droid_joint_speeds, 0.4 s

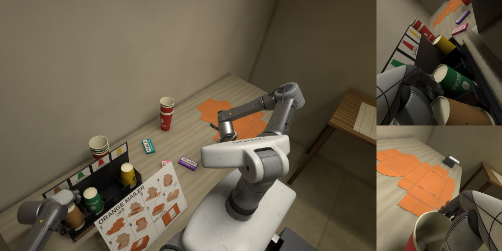R joints 54 97 -94 112 -132 68 -38, 379 -599 173, 9 0 -100, -2 -100 0, 90, tips 10 1 135, 25 109 136, 6 105 136, -11 105 132. L joints 41 59 -59 104 76 -39 -31, 633 232 159, 20 1 -98, -29 96 -5, 62, tips 12 -10 134, 27 -87 136, 7 -89 136, -11 -45 62. Torso joints 884. Base. Camera 22 317 1164, 42 -60 -69, -74 -66 12

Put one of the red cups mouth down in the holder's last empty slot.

[0.00, 0.00, 0.00, 0.00, 0.00, 0.00, 0.00, 0.32, 0.001, 0.005, 0.000, 0.000, -0.005, 0.000, 0.000, -0.006, 0.000, 0.000, -0.005, 0.000, 0.12, 0.20, 0.05, 0.27, 0.06, -0.11, 0.19, 0.25, 0.000, 0.007, 0.000, -0.002, -0.016, -0.002, 0.000, -0.014, -0.003, 0.003, 0.005, 0.015, -0.002, 0.000, 0.000, 0.000]
